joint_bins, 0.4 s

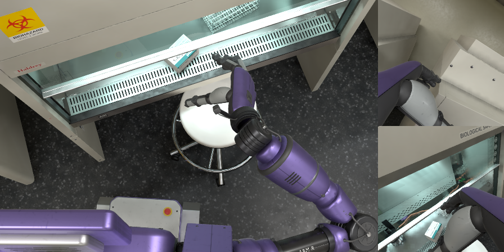R joints 33 65 -17 141 52 -70 106, 663 -303 422, 32 71 -62, 89 -46 -6, 168, tips 26 -16 217, 37 178 220, 7 179 219, -22 181 213, -49 179 181. L joints 156 46 -67 95 92 -105 122, 473 296 1155, 63 -66 -42, -72 -70 2, 168, tips 26 19 216, 37 -182 218, 7 -183 219, -22 -184 213, -49 -181 180. Torso joints 494. Camera 93 -357 1933, 26 6 -96, 7 -100 -5

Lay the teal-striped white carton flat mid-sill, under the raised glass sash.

110 109 97 127 57 127 126 255 128 128 128 128 128 128 128 128 128 128 128 128 128 128 128 128 128 128 128 128 128 128 255 128 128 128 128 128 128 128 128 128 128 128 128 128 128 128 128
